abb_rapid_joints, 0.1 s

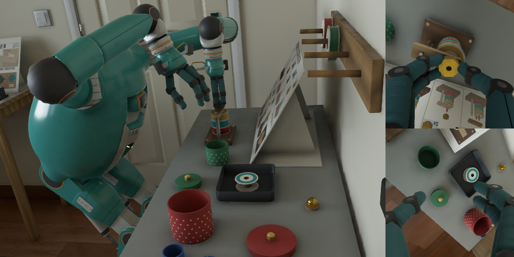R joints 127 96 -58 135 -77 93 -80, 429 -241 971, 38 1 -92, 80 -50 33, 71, tips 0 -45 145, 12 44 147, -12 43 147. L joints 124 44 -65 107 -80 99 -157, 435 2 882, 0 -1 -100, -36 93 -1, 20, tips 0 20 144, 12 -17 146, -12 -19 146. Torso joints 313. Base. Camera 735 -1157 1287, -30 88 -38, 95 27 -12
T_ROB_R: MoveAbsJ [126.7,96.4,-57.9,134.9,-77.2,93.4,-79.9], vmax, fine, tool0;
T_ROB_R: g_MoveTo 71.2;
T_ROB_R: Set_thumb [0.0,-44.8,145.5];
T_ROB_R: Set_index [11.5,43.5,146.8];
T_ROB_R: Set_middle [-11.5,43.5,146.7];
T_ROB_L: MoveAbsJ [123.5,44.1,-64.6,106.9,-79.7,99.2,-157.0], vmax, fine, tool0;
T_ROB_L: g_MoveTo 20.5;
T_ROB_L: Set_thumb [0.0,19.5,144.4];
T_ROB_L: Set_index [11.5,-17.4,145.8];
T_ROB_L: Set_middle [-11.5,-18.7,145.9];
Set_torso [313.1];
Set_base [0.0,0.0,0.0];

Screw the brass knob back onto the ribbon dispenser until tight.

T_ROB_R: MoveAbsJ [126.8,96.2,-57.9,134.8,-77.2,93.5,-79.9], vmax, fine, tool0;
T_ROB_R: g_MoveTo 71.5;
T_ROB_R: Set_thumb [0.0,-44.7,145.5];
T_ROB_R: Set_index [11.5,43.0,146.7];
T_ROB_R: Set_middle [-11.5,43.4,146.7];
T_ROB_L: MoveAbsJ [123.2,44.0,-64.2,106.9,-80.1,99.9,-163.6], vmax, fine, tool0;
T_ROB_L: g_MoveTo 5.7;
T_ROB_L: Set_thumb [0.0,-1.6,134.8];
T_ROB_L: Set_index [11.5,-1.0,139.8];
T_ROB_L: Set_middle [-11.5,-3.9,140.7];
